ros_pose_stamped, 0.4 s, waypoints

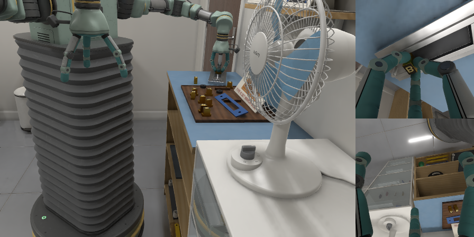R 383 -240 199, 0 0 -100, 0 100 0, 142, tips 0 -82 147, 71 41 147, -71 41 147. L 349 610 41, -1 2 -100, 43 -90 -3, 11, tips 0 6 145, 16 -7 148, -16 -7 148. Base. Camera 950 -710 391, -49 77 -41, 83 55 5
right_pose: {position: {x: 0.3834, y: -0.2397, z: 0.1993}, orientation: {x: 0.000, y: -1.000, z: 0.000, w: 0.001}}
right_gripper: {position: 0.1421}
right_thumb: {thumb_x: 0.0000, thumb_y: -0.0818, thumb_z: 0.1467}
right_index: {index_x: 0.0707, index_y: 0.0408, index_z: 0.1467}
right_middle: {middle_x: -0.0707, middle_y: 0.0408, middle_z: 0.1467}
left_pose: {position: {x: 0.3495, y: 0.6104, z: 0.0413}, orientation: {x: -0.976, y: -0.218, z: 0.003, w: 0.013}}
left_gripper: {position: 0.0113}
left_thumb: {thumb_x: 0.0000, thumb_y: 0.0056, thumb_z: 0.1446}
left_index: {index_x: 0.0165, index_y: -0.0070, index_z: 0.1478}
left_middle: {middle_x: -0.0159, middle_y: -0.0074, middle_z: 0.1480}
base: {forward: 0.0000, left: 0.0000, turn_left: 0.000}

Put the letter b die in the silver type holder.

right_pose: {position: {x: 0.3836, y: -0.2395, z: 0.1993}, orientation: {x: 0.000, y: -1.000, z: 0.000, w: 0.001}}
left_pose: {position: {x: 0.3496, y: 0.6114, z: 0.0411}, orientation: {x: -0.976, y: -0.218, z: 0.002, w: 0.013}}
left_gripper: {position: 0.0281}
left_thumb: {thumb_x: 0.0000, thumb_y: 0.0156, thumb_z: 0.1446}
left_index: {index_x: 0.0234, index_y: -0.0109, index_z: 0.1468}
left_middle: {middle_x: -0.0229, middle_y: -0.0114, middle_z: 0.1470}
base: {forward: 0.0000, left: -0.0001, turn_left: 0.000}
